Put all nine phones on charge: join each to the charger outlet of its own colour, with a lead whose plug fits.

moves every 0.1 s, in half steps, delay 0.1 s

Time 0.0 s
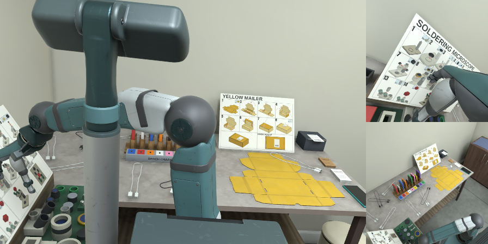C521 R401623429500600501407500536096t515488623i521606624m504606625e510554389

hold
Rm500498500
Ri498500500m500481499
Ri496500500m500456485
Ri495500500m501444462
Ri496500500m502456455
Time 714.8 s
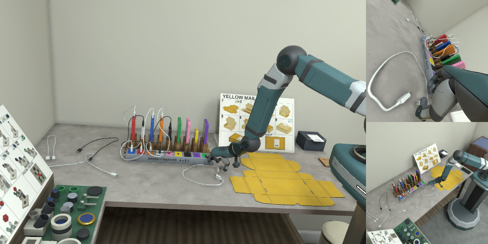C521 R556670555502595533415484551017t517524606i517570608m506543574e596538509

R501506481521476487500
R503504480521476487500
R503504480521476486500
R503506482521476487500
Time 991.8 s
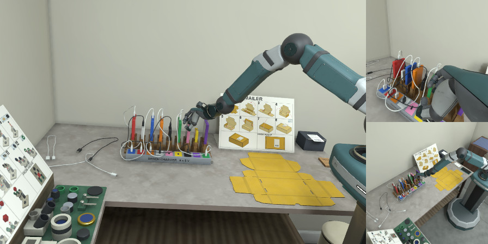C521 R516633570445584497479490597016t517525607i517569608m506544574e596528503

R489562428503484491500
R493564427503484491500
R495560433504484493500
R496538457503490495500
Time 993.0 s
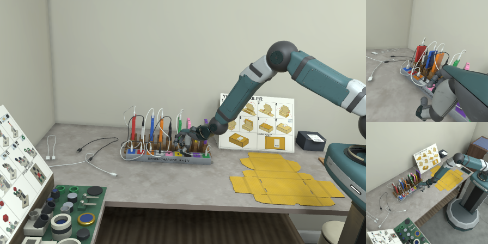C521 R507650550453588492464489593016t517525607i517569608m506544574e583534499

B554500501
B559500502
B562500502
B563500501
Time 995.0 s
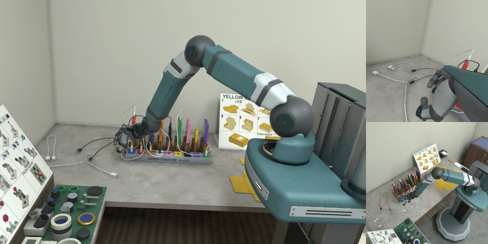C521 R444653546450586491467490594016t517525607i517569608m506544574e519536495

R503538503488516516500
R503536503489516518500
R503534503491514517500
R501520502495508510500
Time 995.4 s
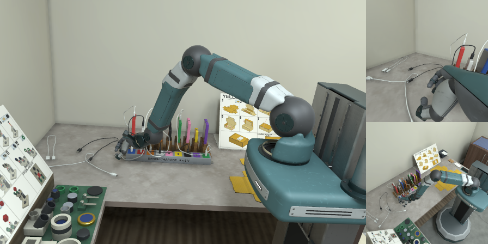C521 R445660546438578491479495598016t517525607i517569608m506544574e517544497

hold
R502500499
hold
R501506496
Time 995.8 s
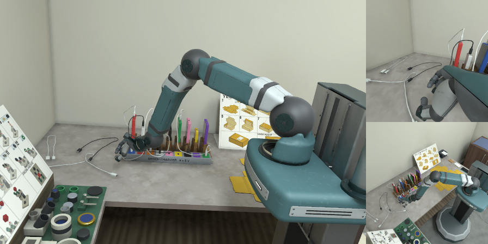C521 R445662546436576491482496598016t517525607i517569608m506544574e517547498

R498528473499498502500
R499552448499496504500
R501556446500496506500
R500548458499496504500
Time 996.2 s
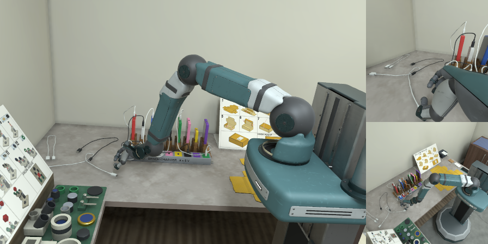C521 R445670539434575489480496598016t517525607i517569608m506544574e515551497

R499538475
R499530490
R499520496
R501514498
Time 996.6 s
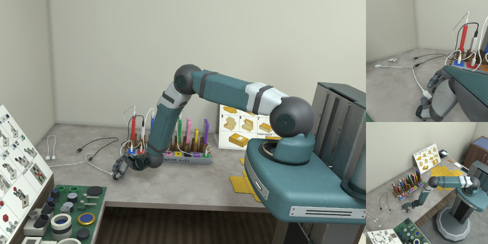C521 R444677535433574488478496598016t517525607i517569608m506544574e512559495

hold
hold
Rt501505500i501495500
hold
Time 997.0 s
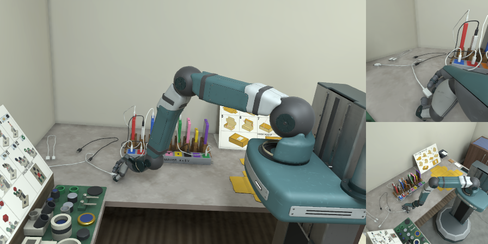C521 R444678534433573488478496598016t517525607i517569608m506544574e512560495

hold
Ri500495500
Ri500495500
Rt500502500i500495500
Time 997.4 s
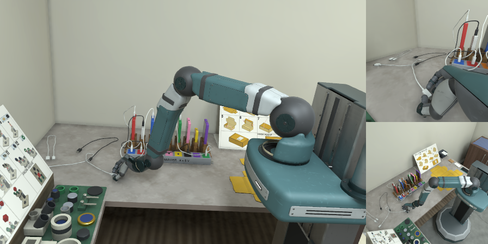C521 R444678534433573488478496598008t518530607i518563608m506544574e512560495

Rt500503500i501495500
Rt500504500i501495500
Rt500500499i500499499
Rt500501498i500498498m500500499
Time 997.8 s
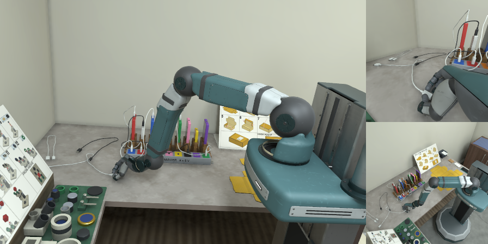C521 R444678534433573488478496598003t517532607i519558609m506544574e512560495

Rt501503497i501496497m500500497
hold
Rt501505499i501496499m500500497
R500502500t500504499i500495498m500500497
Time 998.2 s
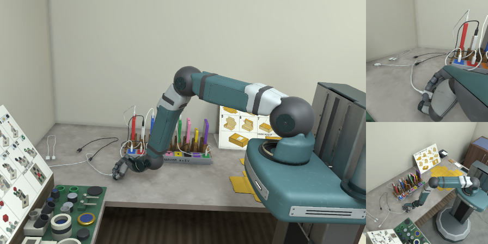C521 R444678534433573488478496598002t518533605i519558607m506544571e512560495

R500504500t500504499m500500497
Rt500505498i501494497m500500497
Rm500500497
Rm500500497
Rm500500497
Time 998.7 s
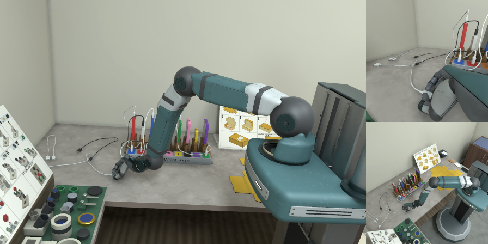C521 R445679534433573488478496598002t519534606i519557608m507544567e512561495

hold
R499502498505492488500i501493497m500501498
R498502499508484477500m500501498
R498502499509482472500
R499502498510480472500
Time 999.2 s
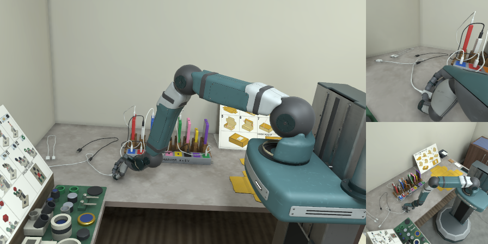C521 R445679534440579487473495596002t519534606i519557608m507545564e512559495

R499502498511478474500
R499500498512478476500
R499500498512476476500
R499502498514474477500
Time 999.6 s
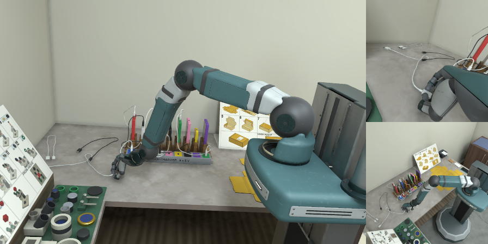C521 R445679534459590486457495590002t519534606i519557608m507545563e512555495

R498500499515474479500
R498500499513474480500
R499502498513474481500i501494497
R500502500516474483500t499504498i500495497
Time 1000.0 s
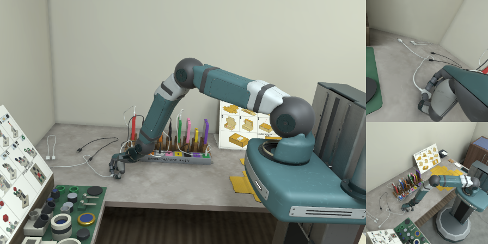C521 R446679534477597489440495579002t519534606i519557608m507545563e512553494

R499502498516472485500i501494497
R499502498516472485500t499505498
R499502498516472485500t500505497
R499502498517474487500i501493496
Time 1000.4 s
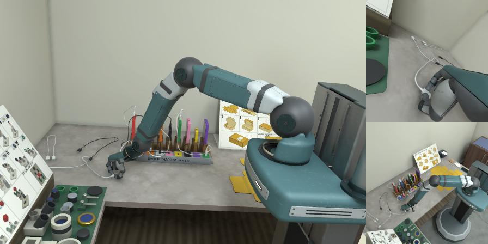C521 R446679534491600498424495565002t518534606i519557608m507545563e512553493

R499502498517474489500
R499500498520472490500
R499500498520472490500
R499502498520474490500
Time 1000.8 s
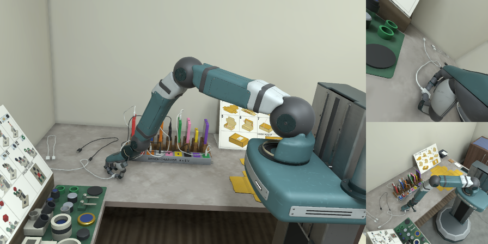C521 R447679534500599511412495547002t518534606i518558608m507545563e511552492

R499502498521474492500t500503499i501495498
R499502496523474493500t500501499i501496498
R499502498524474495500t500502499m500500501
R501502498524474495500t500503499i501495498
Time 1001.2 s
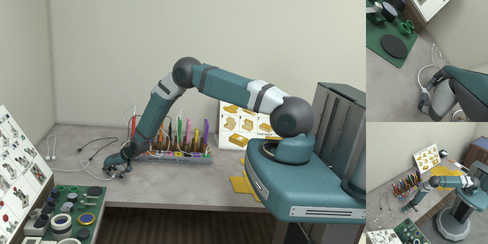C521 R446679534502596527404495527002t518533606i519557608m507545563e511552491

R501502498524476495500
R501504498524476497500t500504498i501494497
R501504498527476498500t500505498i501493497m500500499
R501504498527478498500
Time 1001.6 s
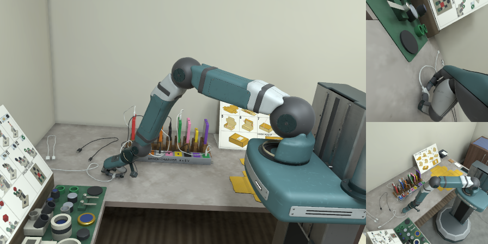C521 R446679534499590544400495507002t518534606i519558608m507545564e510553491

R502504499527480500500
R502504499530480502500i501493496
R502504499530480502500
R501504498530482504500
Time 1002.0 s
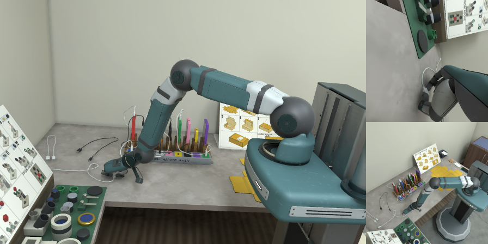C521 R446678535490578561401496489002t518534606i518558608m507545563e509555490

R502506499531484506500
R502504499529486506500
R502504499518492503500
hold
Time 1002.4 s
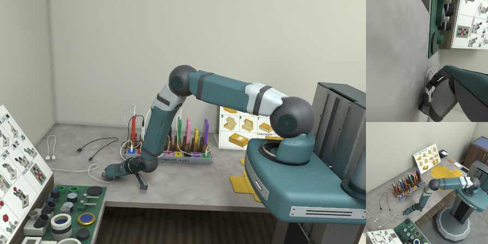C521 R446678535480562575403497476002t517534606i518558608m507545563e508559489

hold
Rt501506497i502492495
R501502502t501508497i502490495
R501496502
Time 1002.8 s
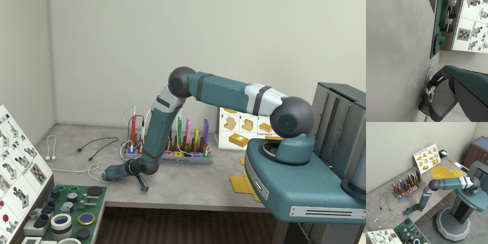C521 R446678535479560577403497475002t517534606i519558608m507545563e508560489

R501484502496502499500t501508496i502490494
R499462502487506500500t501507497i501492495
R499444502480510497500t501504498i501494497
R499448502477512499500t500503498i500495497
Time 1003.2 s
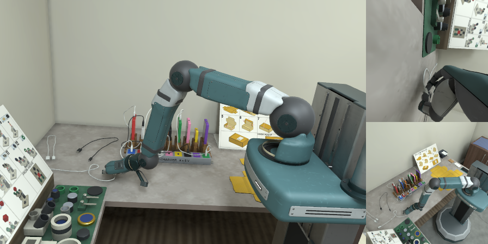C521 R446672535481565574402497478002t518533607i519557608m507545563e509555489

R497460503473516500500t500504498
R495466504473516500500t500503498
R493466504475516499500
R495466504475518499500
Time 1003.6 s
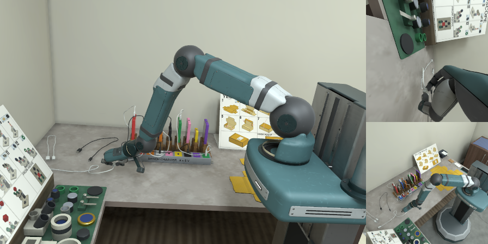C521 R446664535489578561401494490002t518533607i518557608m507545563e511543488

R495466504475518501500
R495468504475518501500
R495468504475520499500
R495468504475520499500
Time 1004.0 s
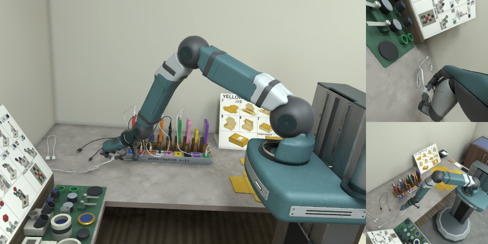C521 R445657535497589546400493506002t518533607i518557608m507545563e513536488

R495470504479518500500
R497480503487510500500
R500494500496504499500
R500500500
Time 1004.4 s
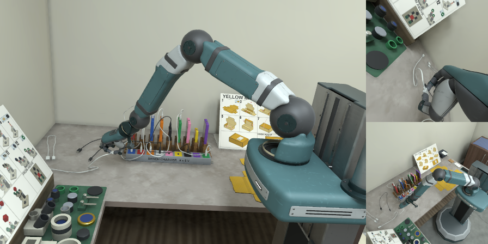C521 R444652535501594535402495517002t518533607i518557608m507545563e515531487

hold
R498492501t500504498
R487456504t501506497i502493496
R476418505500498500500
R474400505
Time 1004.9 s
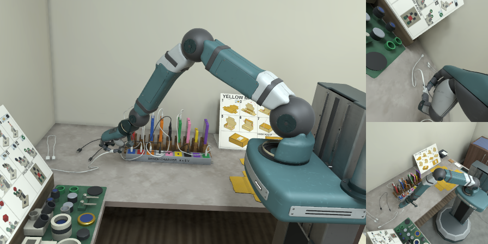C521 R443648536501594535402495517002t518533607i518557608m507545563e516529487

R476396505498500499500
R482394503494504500500
R489394499492508500500
R501394496489510499500
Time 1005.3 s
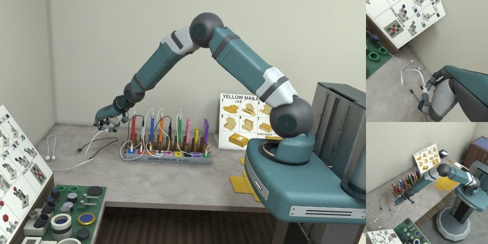C521 R438626537502594533402495518002t518534606i520557608m507545563e522517482

R510394493485512498500
R515396494484516496500
R515396494482516497500t501507497i501492495
R515396494485516498500t501508496i501490494
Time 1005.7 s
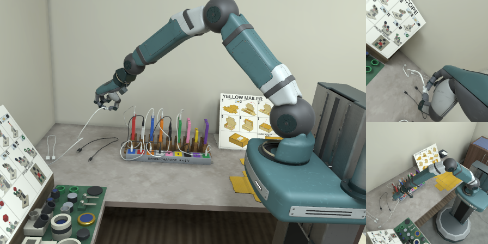C521 R440602535505597523404499527002t518534606i520557608m507545563e530506477

R519396492485516498500t501510495i501489493
R529400492487516498500t501509496i501490494
R540404494489516497500t501507497i501492495
R557414496491514498500t501508496i501490494
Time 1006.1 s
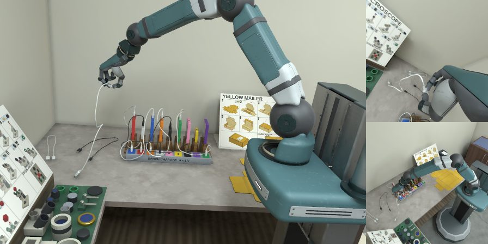C521 R444580532508599511408503539002t518534606i520557608m507545563e538498473

R572424496496512499500t501510495i500489493
R584434494498510499500t502512494i501488492
R588442493499510498500t501513493i502487491
R593448496499510498500t501515492i503485491
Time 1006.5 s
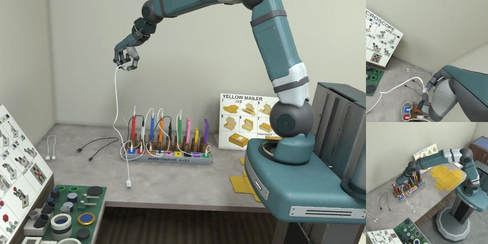C521 R459563531509599506412505547002t519533607i518557608m507545563e551489466

R596456499499512498500
R601466502499514498500
R604476507499514498500
R607482508499516498500
